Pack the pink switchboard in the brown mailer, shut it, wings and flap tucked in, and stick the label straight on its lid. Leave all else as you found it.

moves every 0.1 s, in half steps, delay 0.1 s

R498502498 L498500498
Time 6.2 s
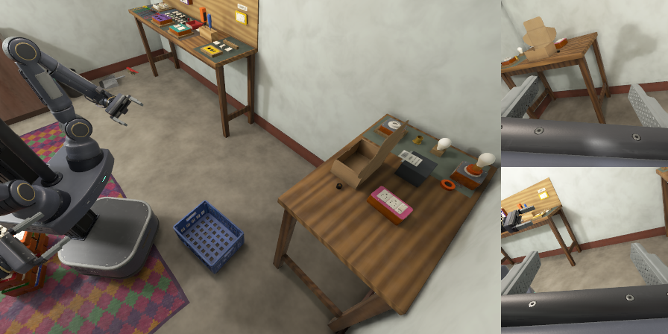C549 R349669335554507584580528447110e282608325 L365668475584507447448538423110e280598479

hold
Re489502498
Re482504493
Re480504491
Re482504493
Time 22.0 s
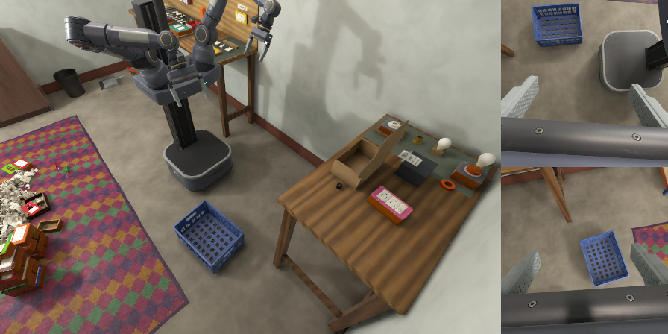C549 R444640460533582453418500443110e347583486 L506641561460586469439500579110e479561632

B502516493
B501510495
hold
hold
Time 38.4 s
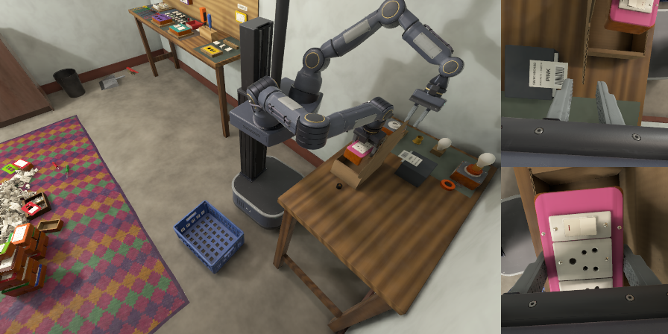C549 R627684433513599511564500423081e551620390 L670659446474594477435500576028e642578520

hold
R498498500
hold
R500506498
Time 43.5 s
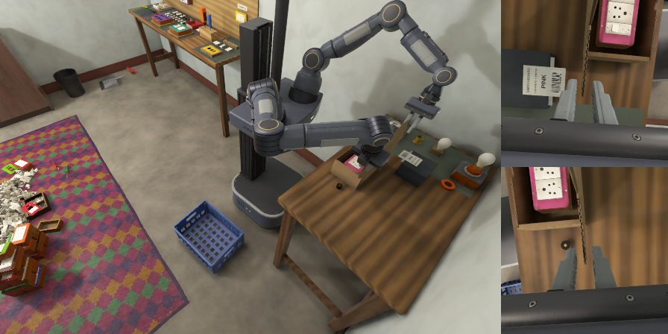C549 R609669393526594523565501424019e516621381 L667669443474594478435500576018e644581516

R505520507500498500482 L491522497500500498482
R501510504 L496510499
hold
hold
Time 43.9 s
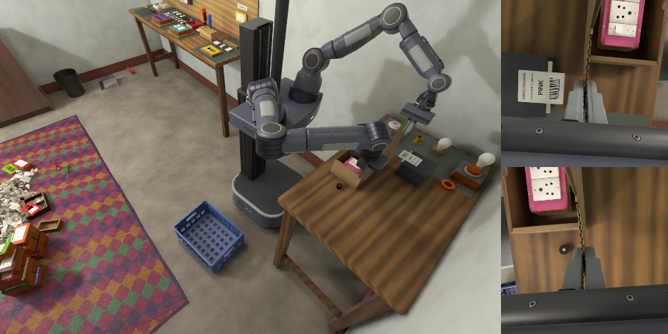C549 R610673394526594523565500424002e517622381 L666673443474594477435500576002e644582516

R498502502500502500500e500512498
R497502507500512500500e496506499 L495502505500490500500
R494502511500522500500 L491502508500478500500
R491502518500538500500 L484502513500462500500
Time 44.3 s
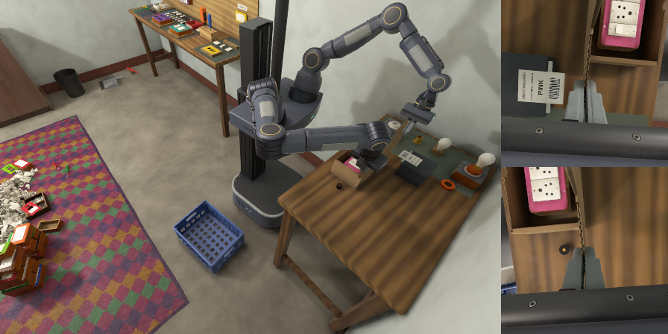C549 R610673395527594521562500421002e515622381 L666673443475594476431500573002e644580517

R490502522500552500500 L479502516500448502500
R489502526500562500500 L474502515500438502500
R491502528502564500500 L472502513500436502500
R495500529502564502500e497462509 L471502509502438500500
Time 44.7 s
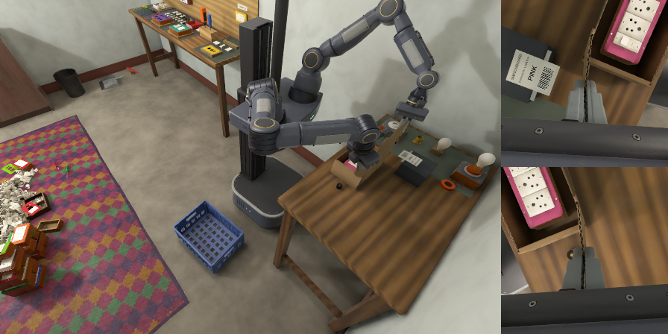C549 R608673399533594510529500404002e511615383 L662673446485594468410500543002e637572520

R497500531500564502500e512462510 L469502508502438502500
R501500530500562500500 L470502505500438502500
R503502530500564500500 L468502504500436500500
R505500530502564500500 L469502499502436502500
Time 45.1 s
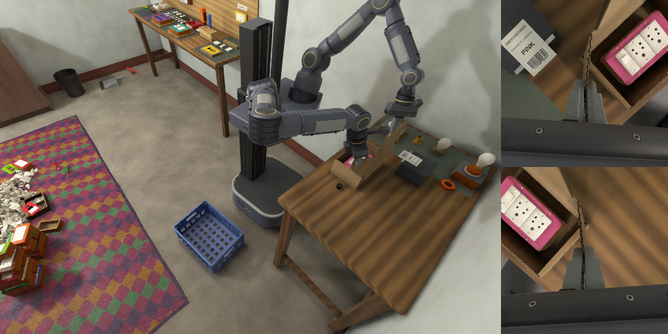C549 R608673404535594495485500401002e514606385 L657673447500594465400500500002e626565518

R507500529502562502500e551472513 L471502495502438502500
R511500528502562502500e561480513 L472502493500438502500e413480433
R513502526500562500500e566484515 L472502491500438500500e394488420
R513502524500558498500 L474504491500440500500e392498420
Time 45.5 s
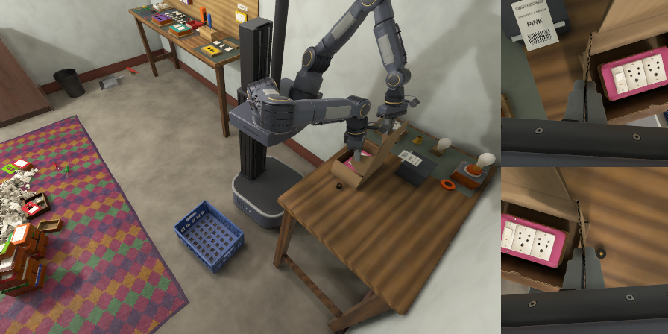C549 R610673409529594481444500417002e525601388 L651673446515594468409500458002e609561507

R513504524497556494500 L474506491496444499500e390510422
R502512524487538486500 L475514498484462489500e418506454
R491522526475522476500 L475524511472478479500e468500490
R482528524468506471500 L479530520467494474500e545496522
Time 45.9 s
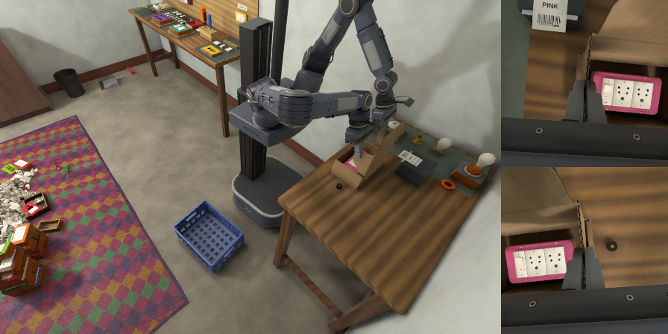C549 R611674413527589465420501440002e535598392 L647674444531589467428499430002e592561498

R482528522466500472500 L484532525468500471500e599508529
R483530519464496472500 L490534524468502469500e611528506
R485532517462496470500 L490534522468502467500e593554465
R484534515462496468500 L489536518465504466500e589584431
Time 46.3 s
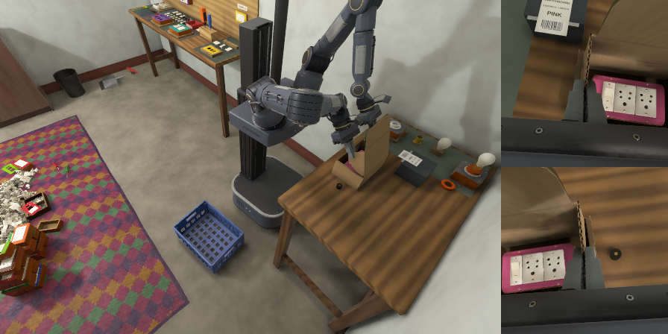C549 R608680418545570445421502439002e546603393 L644680449548570448428498431002e612566499

R486536513462498468500 L488538514463504466500e599616417
R488534510464498470500 L490536512466502470500e598638425
R493518507478498482500 Le567592464
R498498502498498498500 L499500504500500498500e531514515
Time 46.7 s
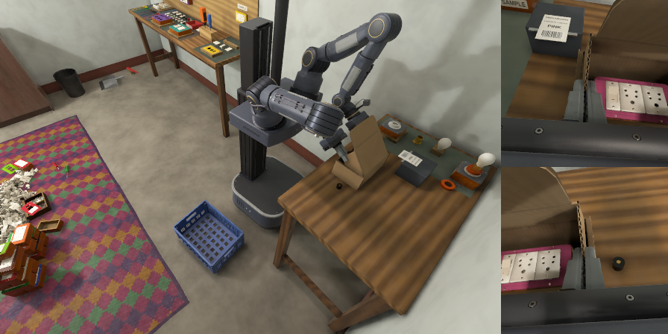C549 R605688420558544431423502436002e562618397 L642688451560543432426498433002e628588485

R501478496517498517500 L506480499521502515500e513434581
R504466491530498529500 L509468494533502526500e498396624
R504464491530498529500 L509466492533502526500e478404614
R505470493522498522520 L505472495524502522520e468436573
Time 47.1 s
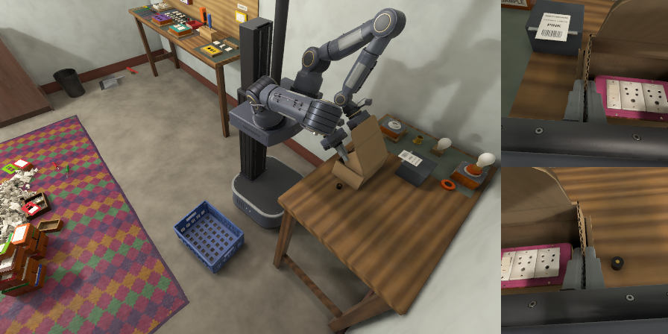C549 R606684419552560439424501435002e549603394 L643683450553560440425500434002e628572505

R503484495512498510500 L504484497512502512500e477468533
hold
hold
hold
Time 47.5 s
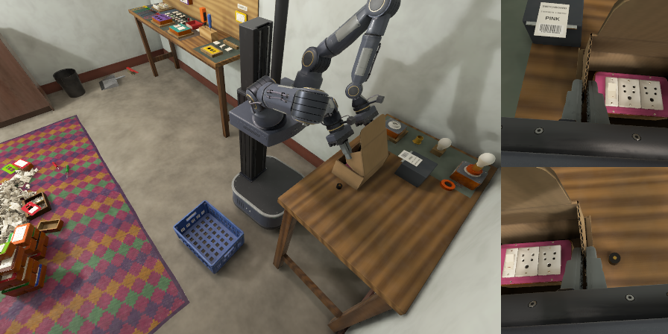C549 R607681418548568445424500435019e544599394 L644681450547568445424500435020e625568509

R498498502 L498498500
hold
hold
hold
R490488510 L492488512
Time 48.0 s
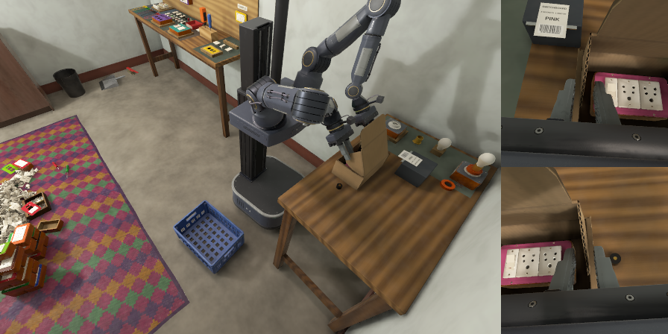C549 R607681418548568445424500435022e544599394 L643681450548568444424500435022e625568509

R480476516500498500530 L485474521502502500500
R473464519496488501500 L486452533504512499500
R470462512490474500540e447466499 L493438538508526501503
R474470492482452499540 L511428537516548499500
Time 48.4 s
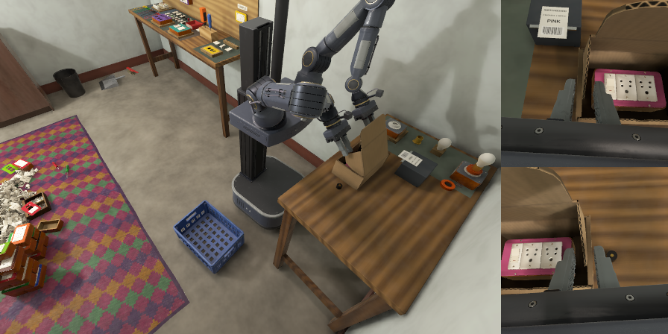C549 R602675420553566447430498428038e539594395 L641673455543570443419502442022e620561522

R479480473475434498540 L526420530522568498524
R483488464471422499540 L533418514526580497500
R486490470469418497532 L530422497530582499536
R496496480467416498500 L521428468530584499500
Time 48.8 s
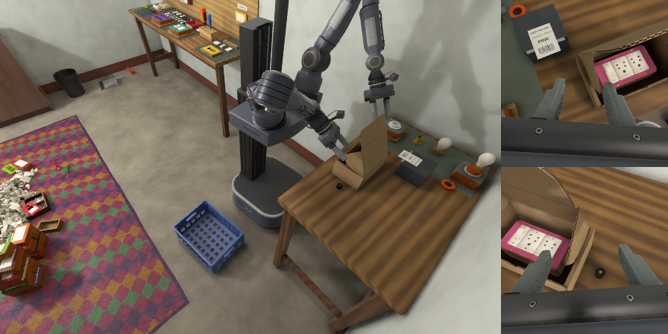C549 R599672415576557468474482405095e510587395 L647657458513580441401510491060e615556544

R506504491469418499500 L513434447528582499519
R514508499469418499500 L509438435528582499500
R517510505471420499500 L500446435526576499500
R518510507471424499500 L483466428522564500500
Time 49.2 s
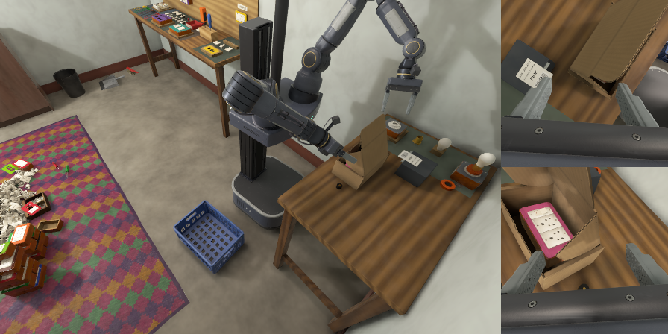C549 R602673414584554503528462412098e494592394 L650644446485590459412507547079e623560533

R519514507473430499500 L463488419518554501500e540538405
R524518512484452499497 L448510416514540499500
R533524514492472499496 L443522423510532500500
R540528519496488499500 L445532441506520499500
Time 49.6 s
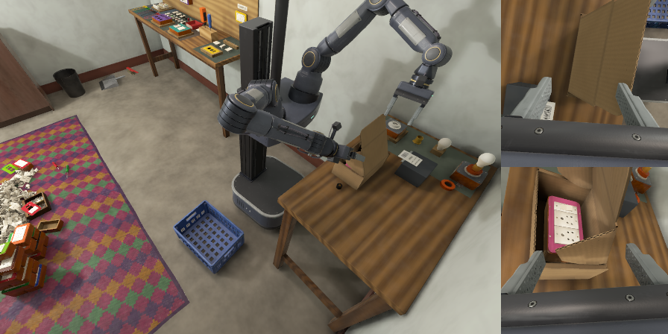C549 R607677415579556526556451433098e494605388 L641645429475594475431501573079e628567514

R540528519 L454534460502510500500
R531522517 L470524479
R522514510 L484514491
R511506506 L494504499
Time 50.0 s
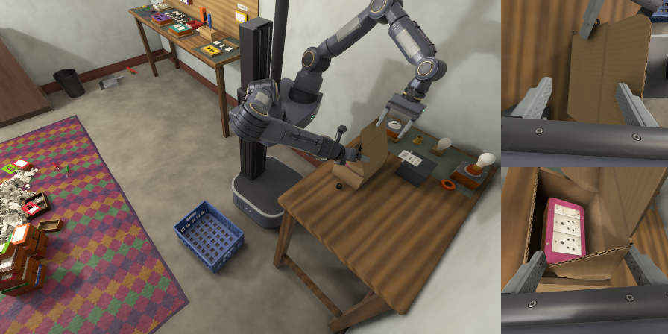C549 R614682418579555527557450435094e503608385 L634650423474594478435500576079e627570507

hold
R500498502
hold
hold
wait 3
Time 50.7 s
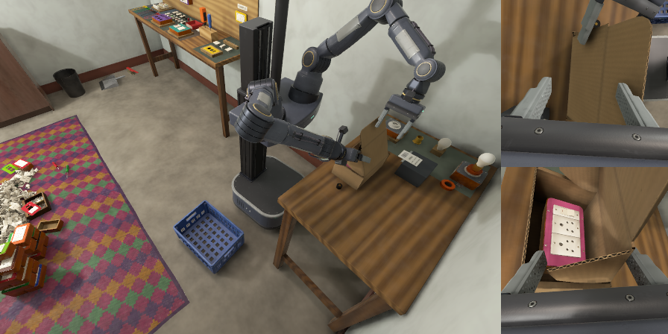C549 R614682418579556526557450434094e504608385 L634650423474594478434500576079e627570507

hold
R498498502500500502480 L501500504
hold
R498496502502500502500 L499500504
L495500505
L493502507
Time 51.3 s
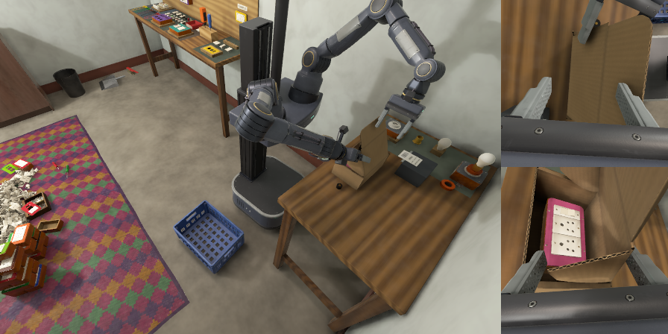C549 R614682418578556527557452434092e504607385 L634651423474594478434500576079e627570508

L490504512
R500500502498500498497 L485510519
R498502502495500497500 L478516526
R499502504495500495500 L473526531
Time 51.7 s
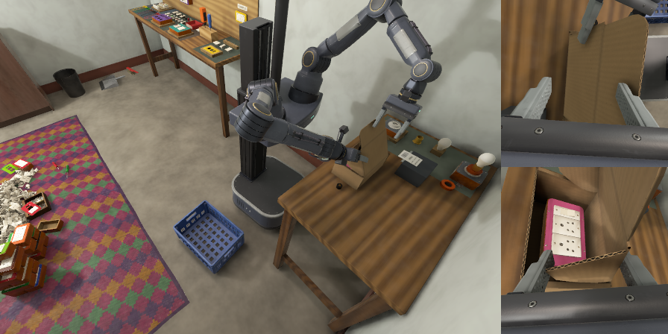C549 R614682418579556527557451434075e504608385 L631652426474594477434500575078e626568510

R499502504495500495496 L470536536
R499502504495500495508 L474548533505500503500
R496502503495500497500 L480554526509500506500
R498502502 L490560514514500512500
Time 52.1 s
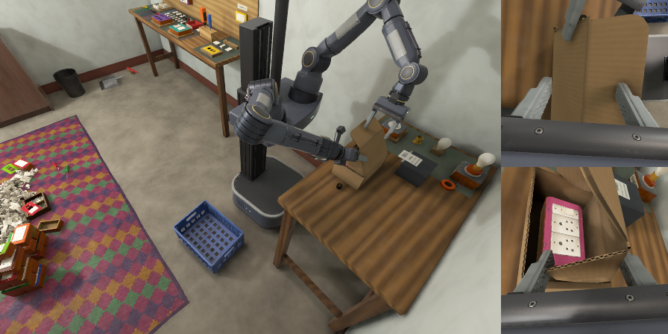C549 R614683418581553524555445437075e503609385 L626660432473594479434498575078e627568511

L501562504517500515500
R500500502500502500500 L509562494517500517500
L516556487517500515500
L514542487514500512500
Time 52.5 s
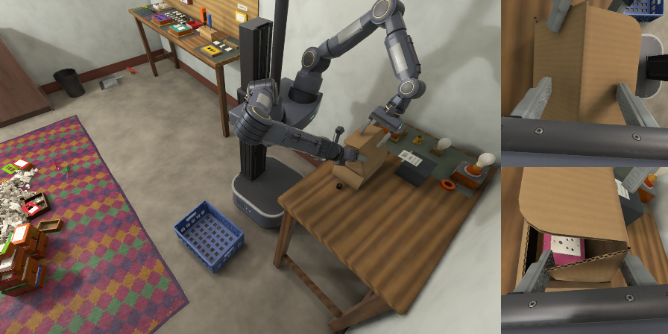C549 R614684418582553523554444437075e503610385 L626671432463592490435482574079e632577501

L512528490510500508500
R497498505 L508512497505500503500
hold
hold
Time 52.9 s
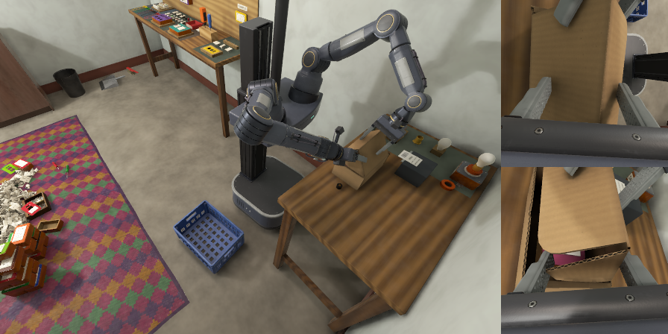C549 R614683418582553523554444437075e503609385 L628676430457590497437473573079e634582496

L502500500498500498481
R498498502
hold
hold
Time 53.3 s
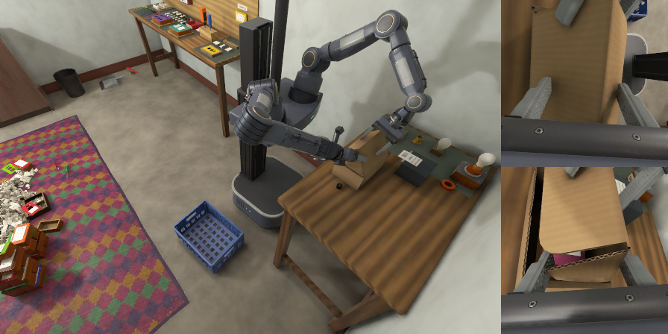C549 R614683418582553523554444437075e503610385 L628676430458591496437473573077e634582497

hold
hold
L499500504500500500497
hold
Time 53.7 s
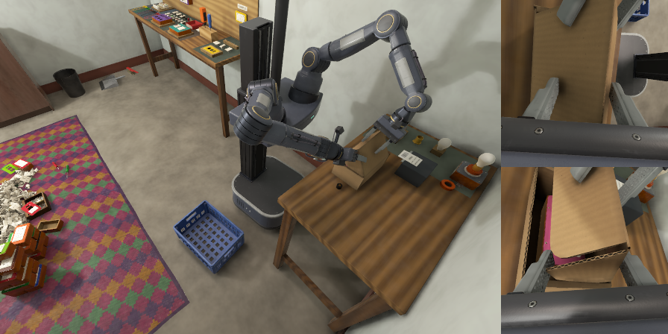C549 R613683418582553523554444437075e503609385 L628676429458591496436474573061e634582497

hold
hold
R500498502500500500517 L500500502500500500496
L500500502500500500509
hold
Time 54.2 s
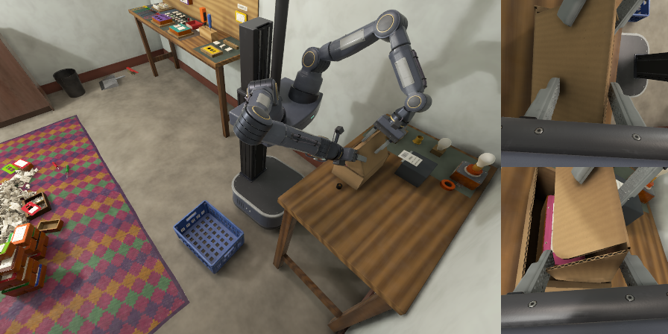C549 R613683418582553524554444437075e503610385 L628676429458591496436474573058e634582497

hold
hold
L500498502
R498498502
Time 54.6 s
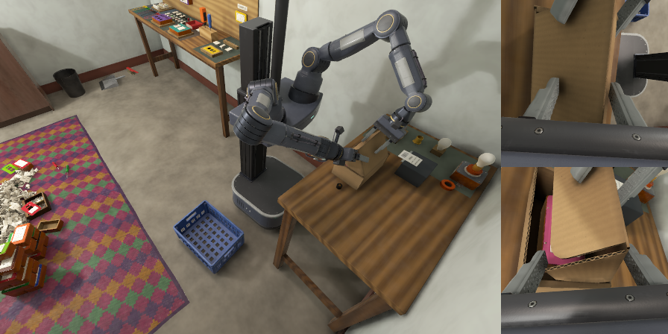C549 R613683418582553524554444437092e503610385 L628676429458591496436474573061e634582497

R487492498
R473482495
R453468488 L499502504498500498500
R438458485 L497504505495500495500
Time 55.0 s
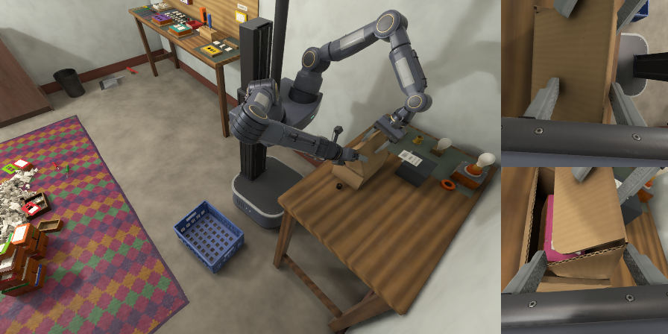C549 R610681417582553524554444437092e496608387 L628676429458591496436474573061e634582497

R445464486 L494510509488500490500
R464476490 L490514512481500483500
R486488499 L490520514476500480500
R496494501 L490522514475500476500
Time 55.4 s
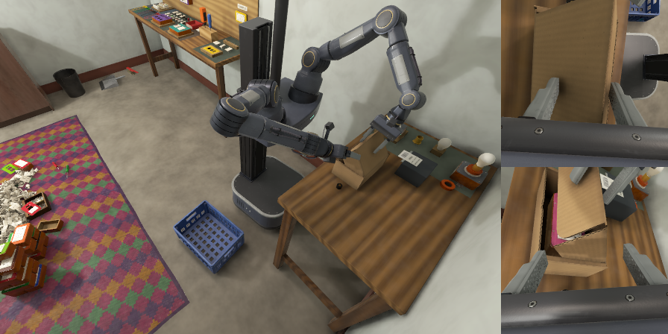C549 R600675414582553523554444437092e484606391 L627678431466593486435487575061e632577502

L490524514475500476500
L490524512473500476500
L492526512474500478500
L494524509476500478500
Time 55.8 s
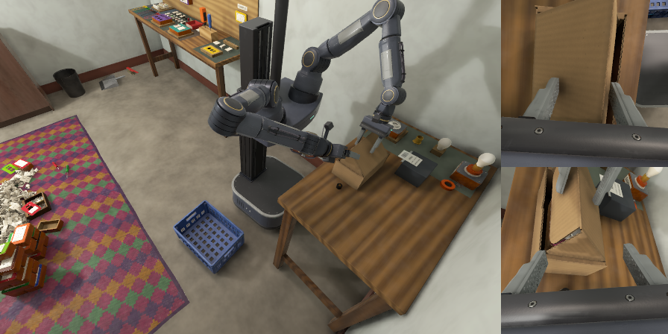C549 R600675415582553524554444437092e484607391 L625683433481593469435512575061e629572506

L496520509483500483500
L497514507488500488529
L499508504493500493500
hold
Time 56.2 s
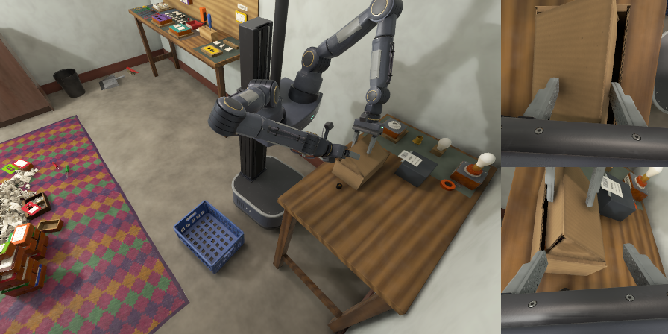C549 R600675414582553524554444437092e484607391 L624687434492590457437529572061e627571506

hold
hold
hold
hold
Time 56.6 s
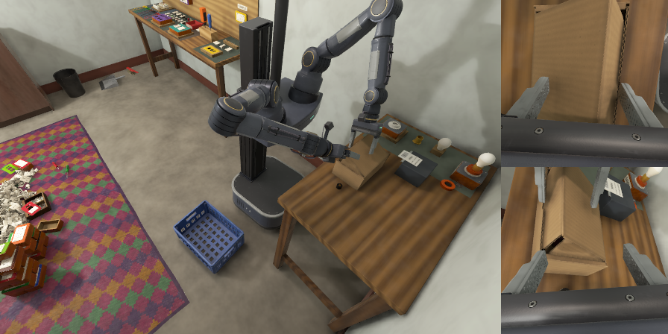C549 R600675414582553524554444437092e484607391 L624687434492590457437529572090e627571506

hold
L492492503505500503500
L485486507507500507500
L477480510512500512500
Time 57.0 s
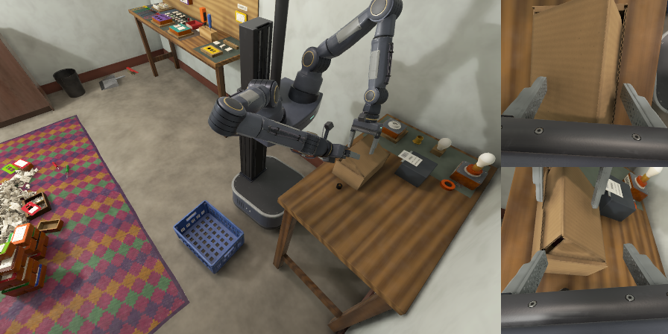C549 R600675414582553524554444437092e484606391 L623686435490591459437526573090e627570506

L473478517517500515500
L475486519517502513500
L479498520512502512500
L485514517510500510500
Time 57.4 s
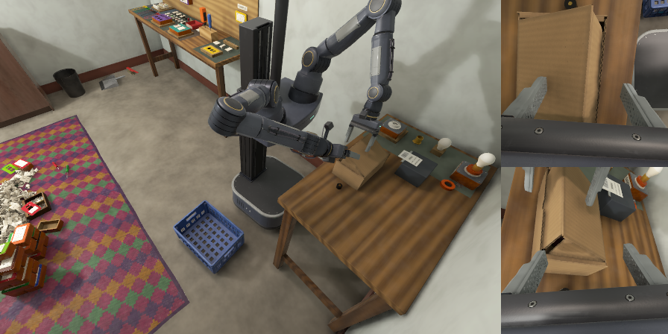C549 R600675414582553524554444437092e484606391 L618683438481593469435512575090e626569507

L490524514510500508500
L492532512510500508500
L494534511510500508500
L495530507507500507500
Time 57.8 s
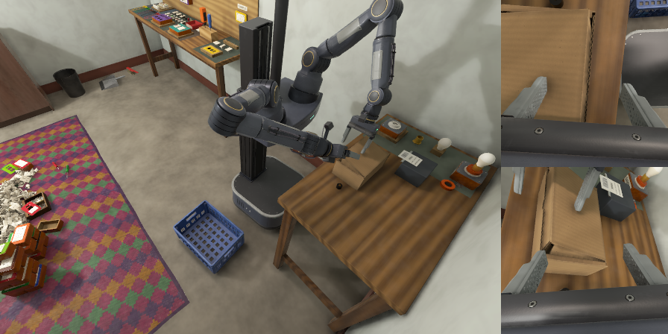C549 R600675414582553524554444437092e484607391 L616689440476594475435503576090e629573504

L499524504505500505500
L499516504
L500510502
L500506502
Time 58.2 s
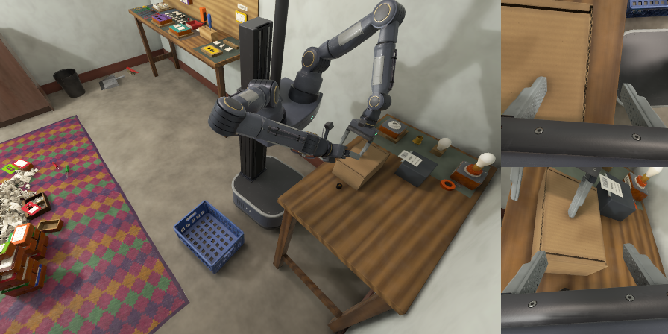C549 R600675414582553524554444437092e484606391 L616692440474594477435500576090e630575502

hold
hold
hold
L500486502
L505470503498500498483e495484519
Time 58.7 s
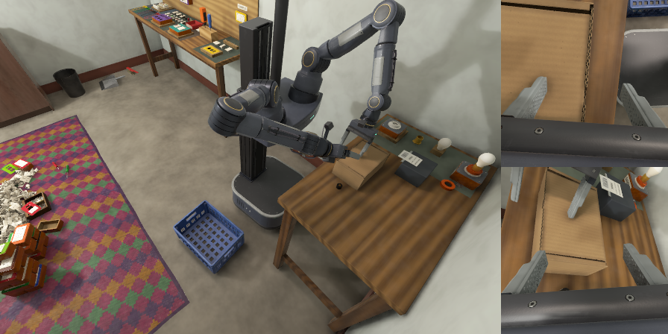C549 R600675414582553524554444437092e484607391 L616692440474594477435500576090e630575502

L521452504488502488500e491470542
L544446506473506476466
L573450509454510462500
L598462513440512450460
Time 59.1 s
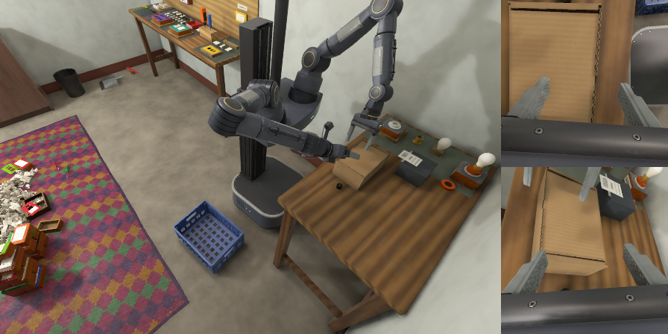C549 R600675414582553524554444437092e484607391 L625682441487591461440524576069e629568514

L613468516436510440469
L622470521436504436481
L620480525443498441500
L619496529448492448500e569560522
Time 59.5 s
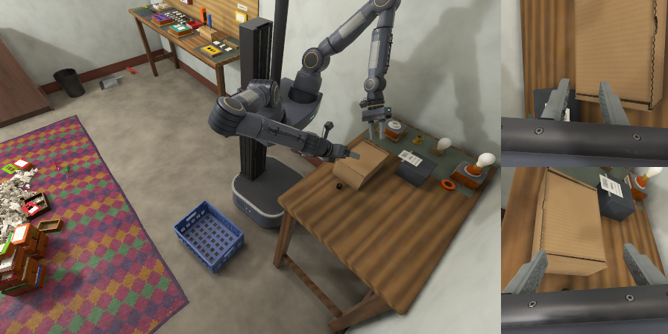C549 R600675415582553524554444437092e484607391 L648677444518565426464574556035e638572528

L609526529457486463500
L594552526465482478500
L573556521477482488500
L550540515484488493500
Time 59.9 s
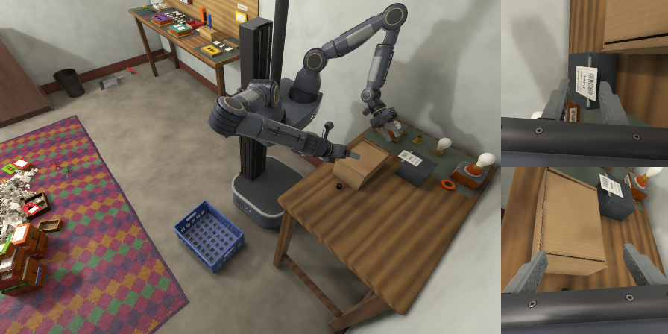C549 R600675414581553523554444437092e484607391 L668685449537540416475591532035e653589528

L524520510491494496500
hold
hold
hold
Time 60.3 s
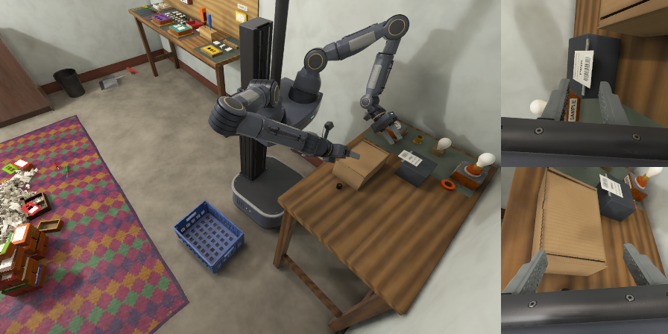C549 R600675415582553524554444437092e484606391 L671688450539536415476593528035e656594528

hold
L500498500
L500498498
hold
L498498500
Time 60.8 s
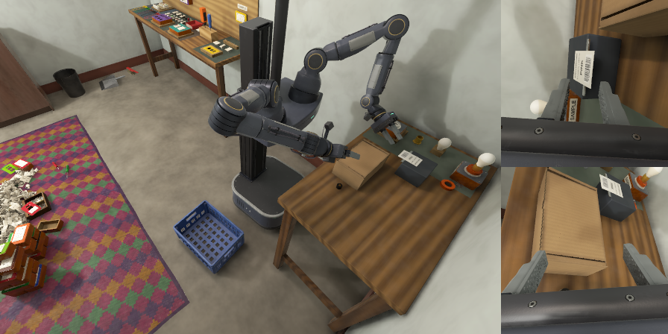C549 R600675415582553524554444437092e484606391 L671688450539536415476593528035e656594528

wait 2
L503502491
L509508480
L514514467
L519518460
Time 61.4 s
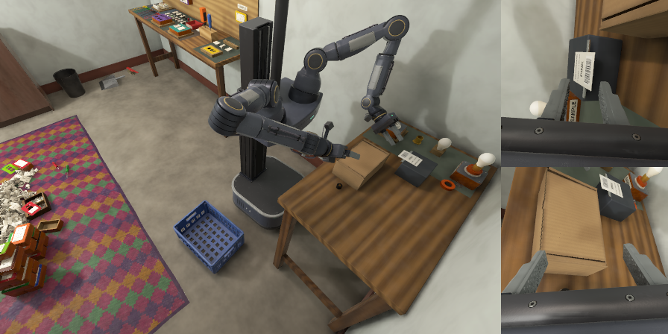C549 R600675415582553524554444437092e484606391 L673689447540536415476593528035e657596525

L519518458
L516514465
L512510476
L508504486
